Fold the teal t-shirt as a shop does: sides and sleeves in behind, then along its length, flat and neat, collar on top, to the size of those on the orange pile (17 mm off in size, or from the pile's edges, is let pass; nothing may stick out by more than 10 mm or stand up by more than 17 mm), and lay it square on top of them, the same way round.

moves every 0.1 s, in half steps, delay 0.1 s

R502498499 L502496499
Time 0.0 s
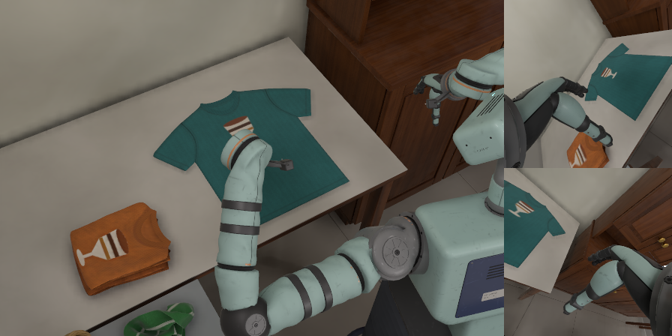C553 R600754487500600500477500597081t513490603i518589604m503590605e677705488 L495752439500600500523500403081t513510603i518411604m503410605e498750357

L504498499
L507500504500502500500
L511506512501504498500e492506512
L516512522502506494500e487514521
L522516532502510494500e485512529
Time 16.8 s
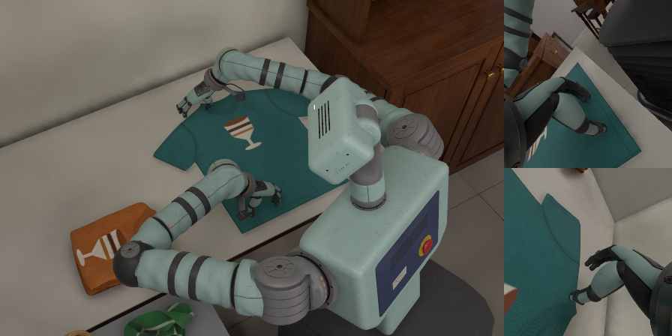C553 R461820543488597521408497461055t513505605i518573606m504573605e557783525 L508820460500600500413500450055t513494605i518427605m504427605e443770394

hold
R502498499501498498500 L502500499
R503502497 L502504499
R504508495500496500500 L501508498
R504512495498496499500 L501512498
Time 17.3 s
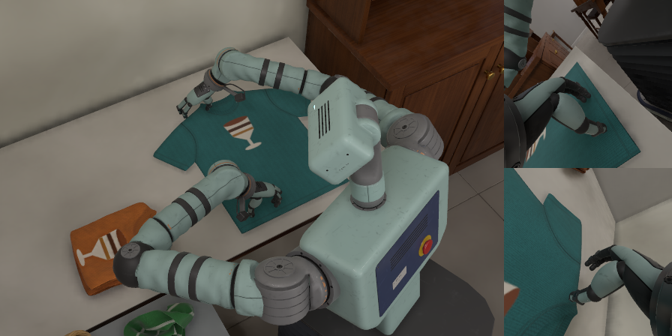C553 R461822542488597521409497459055t513505605i518573606m504573605e557784524 L508822460500600500413500450055t513494605i518427605m504427605e443771394

R504514495499496498500 L502514499
R504514495499496498500 L502516499
R504514495499496498500 L501516498
R502512494499494498500 L501514498
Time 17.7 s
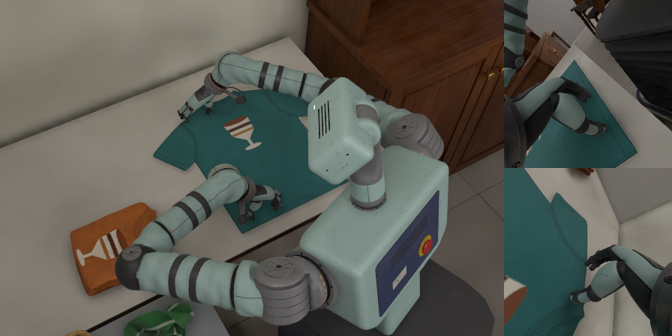C553 R462826542489598519410498457055t513505605i518573606m504573605e556785523 L508826461500600500413500450055t513494605i518427605m504427605e443774393

R503508497 L502510499
R503504497 L502506499
R502500499500500500500
Rt500504500i500498500m500498500
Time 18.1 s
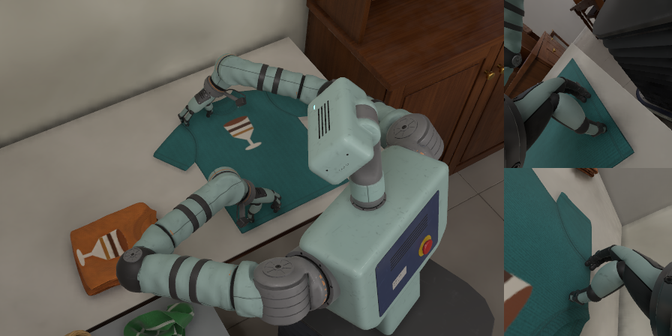C553 R462827541490598518411499455055t513505605i518573606m504573605e555785523 L508827461500600500413500450055t513494605i518427605m504427605e444775393

Rt500510500i500494500m500496500
Rt501516499i500490500m500494500
Rt501512499
Rt500507499i500494499m500494499
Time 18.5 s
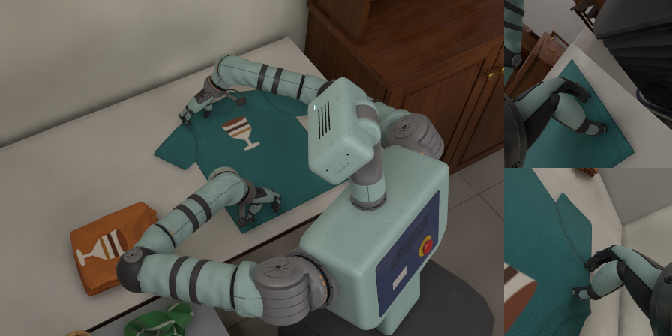C553 R462827542490598518411499455036t513518604i517565606m504568605e555785523 L508827461500600500413500450055t513494605i518427605m504427605e444775393

Ri500496499m500494499
R503500497t499500500m500495500 L501500498
Rt500499500i500499500 Lt500498500i500503500m500503500
Rt500496500i500502500m500501500 Lt500489499i500508500m500504500
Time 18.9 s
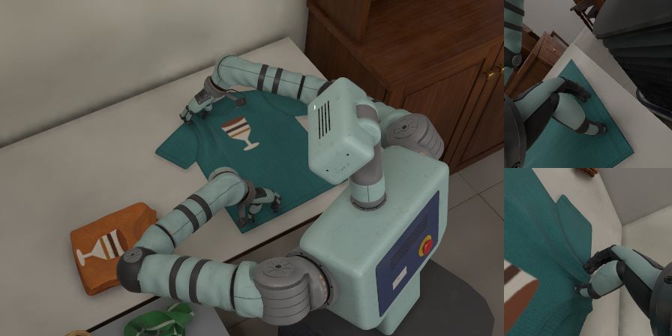C553 R462828541489598518411499455030t513519604i517562605m504562605e555786523 L508827460500600500413500450054t513494605i518427605m504427605e444775393

Rt500492501i500506501m500505501 Lt501476497i500516499m500508499
Rt500490501i500508501m500508501 Lt502469493i500521497m500511498
Rt500491500i500508500m500506500 Lt502480495i500515497m500510498
Rt500493500i501506500 L502500501t501494499i500507499m500508500
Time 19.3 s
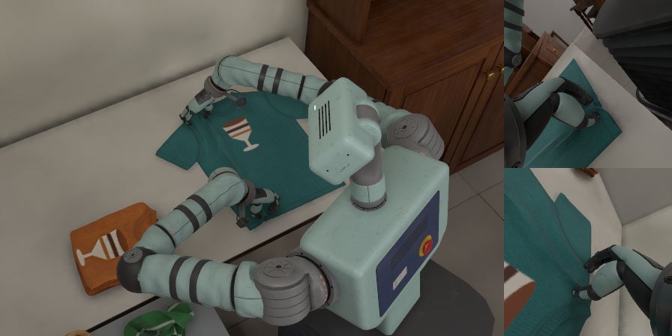C553 R462828541489598518411499455045t512511605i517568605m504569606e555786523 L508828460500600500413500450012t514467600i518447603m504438603e444775393

Rt500495500i501504500 Lt499504502i500501501
Rt501496500i501503500m500501500 L501498498t499506503i500499501m500503501
Rt501502500i500498500m500498500 Lt499505502i500499501
Rt501513499i500492500m500496500 Lt500507502i500495501m500498501
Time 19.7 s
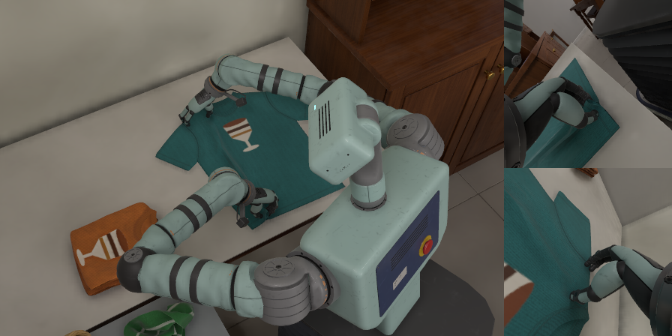C553 R462828541489598518411499455051t513507605i518571605m504570605e555786523 L508828461500600500413500450014t513471603i518447604m504443604e444775393

Rt502529495i499482498m500491499 Lt500513502i500490501m500493501
Rt504540487i499473494m500486497 Lt500516501i500486501m500490501
Rt502528491i500480495m500487497 Lt499515501i500487501m500490501
Rt500509498i500491498m500491499 Lt499512500i500490500m500492500
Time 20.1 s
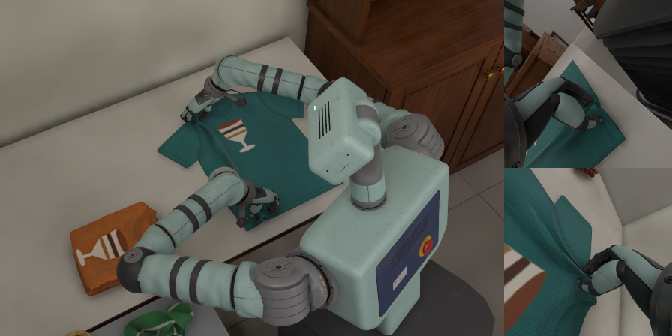C553 R462828541490598518411499455003t515538598i517552603m504556603e555786523 L508828461500600500413500450038t513485604i518435605m504435605e444775393

Rt499496503i500497500m500497501 Lt500509500i500493500m500494500
Rt499494503i500498500m500498501
Ri500499501m500499501 Lt500499501i500501501m500501501
Rt499492502i500503501m500502501 Lt501490500i500505500m500502500
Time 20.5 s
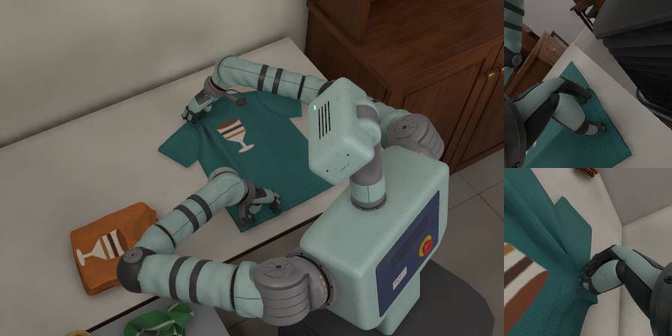C553 R462828541490598518411499455005t514534601i517551604m504553604e555786523 L508828461500600500413500450050t512493604i517430605m504430605e444775393

Rt499485503i500510502m500508501 Lt502474496i500515498m500507499
Rt499481503i500514501m500511501 Lt503461488i500524495m500512498
Rt500484502i500513501m500510501 Lt504463485i499524493m500515497
Rt500487501i501510500 Lt502482493i499514496
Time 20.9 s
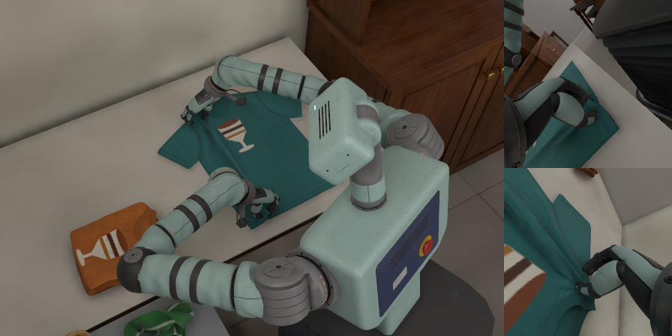C553 R462827541490598518411499455032t512518604i517562605m504563605e555786523 L508828461500600500413500450003t514461598i517449602m503442603e444775393

Rt500490500i501507500m500502500 Lt500497500i500506499m500506500
Rt501492500 Lt500503502i501503500m500501501
Rt500501500i500499501m500498500 Lt500505503i501502500m500500501
Rt501514499i500494500m500496499 Lt499508503i500499500m500498501
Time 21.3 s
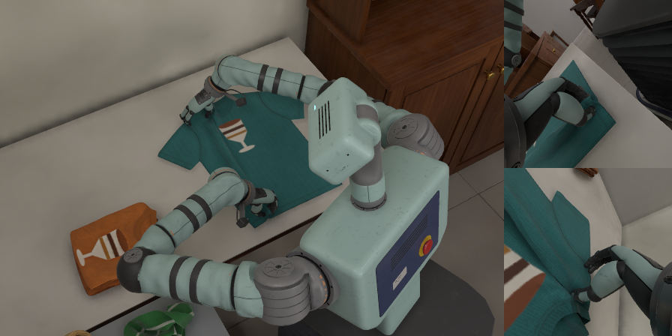C553 R462828541489598518411499455044t513509604i518567605m504565605e555786523 L508828461500600500413500450004t514464600i518449603m503446603e444775393

Rt502530494i499484498m500492498 Lt499514504i500493502m500494502
Rt504539485i499475493m500488496 Lt499518503i500489502m500492501
Rt503529488m500489497 Lt500516502i500489501m500492501
Rt501510497i500491498m500493499 Lt500513501i500490501m500494501
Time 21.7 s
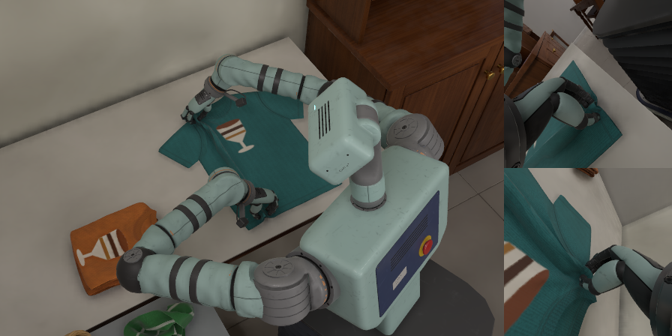C553 R462828541490598518411499455002t514538599i517552603m504553602e555786523 L508828461500600500413500450030t513481604i518439605m503438605e444775393

Rt500501501i500496500m500498501 Lt500510501i500493501m500496501
Rt499497502i500498500 Lt500507500i500495501m500497501
R501498498t499497502m500499501 Lt500499500i500501500m500501500
Rt499494502i500501500m500501501 Lt500490499i500504499
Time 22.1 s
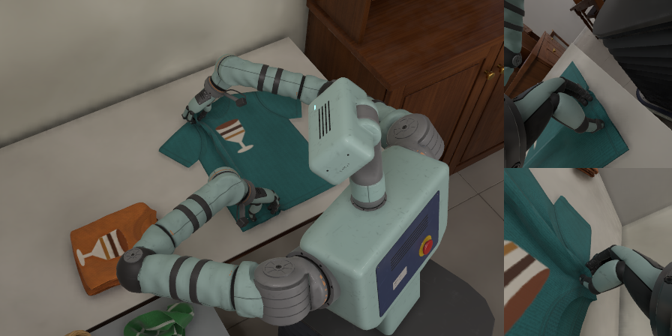C553 R462828541490598518411499455005t514535601i517552604m504553604e555786523 L508827461500600500413500450038t513487604i517436605m503436605e444775393

Rt499488503i501505501m500505501 Lt502475495i500513497m500507498
Rt499485503i501508502m500507501 Lt504464487i500522494m500512497
Rt499486502i501508502m500506501 Lt504467485i499522493m500512496
Rt500489501i500508501 Lt502484493i499512496m500508498
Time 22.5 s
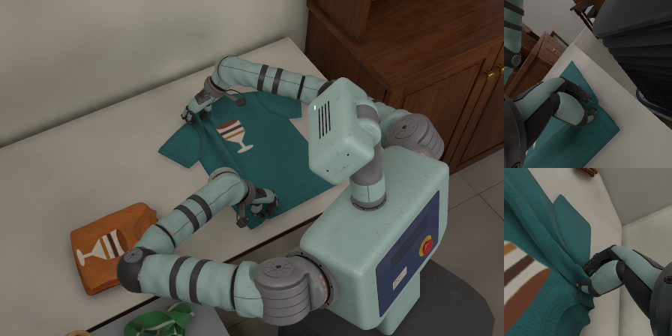C553 R462828541489598518411499455024t513522604i518557605m504559605e555786523 L508828461500600500413500450001t514462599i517449603m503447602e444775393

Rt500492500i500507501 Lt501494499i500507499m500503501
Rt500495500m500501500 Lt500501502i501503500m500500502
Rt500502500i500500501m500498500 Lt500502502
Rt501512498i500494499m500496499 Lt499505502i500501500m500498501
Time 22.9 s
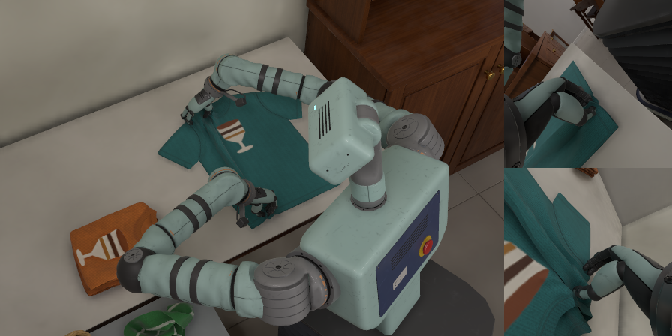C553 R462827541489598518411499455033t513515604i517561606m503560605e555786523 L508828461500600500413500450002t514463601i518450604m503448604e444775393

Rt502525494i500486496m500492498 Lt499511503i500496501m500496501
Rt503534487i500478492m500489496 Lt499514503i500493502m500494501
Rt502522491i500485495m500492497 Lt500513502i500492501
Rt501508498i499494499m500497499 Lt500511501i500493501m500495501
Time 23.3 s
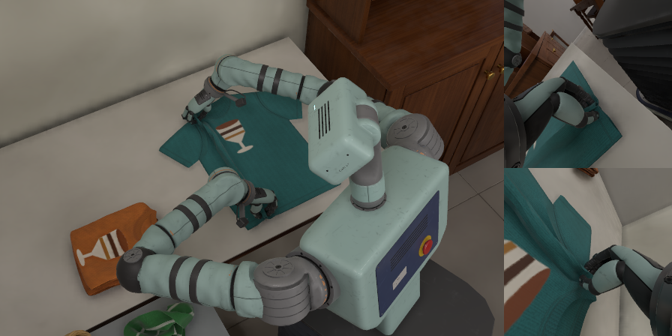C553 R462828541490598518411499455003t514535600i518550603m503551603e555786522 L508828461500600500413500450018t513475604i517445605m503443605e444775393

Rt500502500i499497500m500499500 Lt500509501i500494501
Rt499500501i499498500m500499501
Rt499499501i500499500 Lt500499501i500500501m500501501
Rt499497501i500500501m500500501 Lt501491499i500503500m500502500
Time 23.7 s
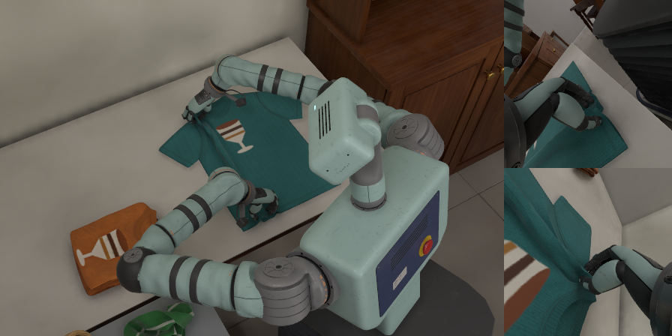C553 R462828541490598518411499455005t514533602i517550604m503551604e555786523 L508827461500600500413500450027t513482605i517442605m503441605e444775393

Rt499493502i500503501m500503501 Lt502476493i500513496m500507498
Rt499491502i500505501m500504501 Lt504464484i499522491m501512495
Rt500492502i501506501 Lt503474488i499517493m500510496
Rt500493501i501506501 Lt501488495i500509497m500504499
